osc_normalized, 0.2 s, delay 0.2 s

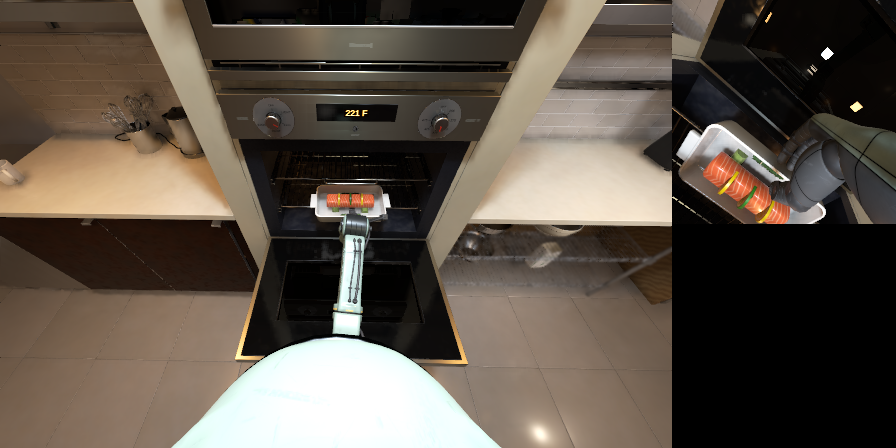R 747 -59 994, 96 7 -26, -26 -2 -97, 28, tips 19 33 148, 27 80 150, 5 81 149, -17 81 145. Base. Head 0 50. Camera 107 0 1724, 64 0 -77, 0 -100 0

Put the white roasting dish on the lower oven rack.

[0.109, -0.001, -0.003, -0.001, -0.005, 0.011, 0.49, 0.000, 0.000, 0.000, 0.000, 0.000, 0.000, 0.000, 0.000, 0.000, 0.000, 0.000, 0.000, 0.000, 0.000, 0.000, 0.000, 0.000]
